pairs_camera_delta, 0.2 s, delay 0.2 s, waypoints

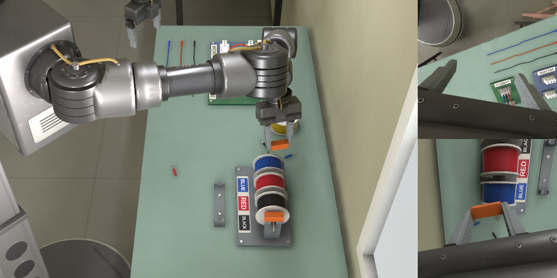R 187 7 1621, 7 84 54, -97 17 -15, 47. L -188 -312 1798, 0 68 74, 56 -61 56, 100. Base. Camera 1358, 0 -67 -74

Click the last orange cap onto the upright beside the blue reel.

R: position x=-20 y=+10 z=+32 rotation rx=+0.3 ry=+8.6 rz=+10.0 grip=-10 | L: position x=+0 y=+0 z=-1 rotation rx=+0.3 ry=+0.3 rz=+0.5 | base forward=+0 left=+0 turn_left=+0.0
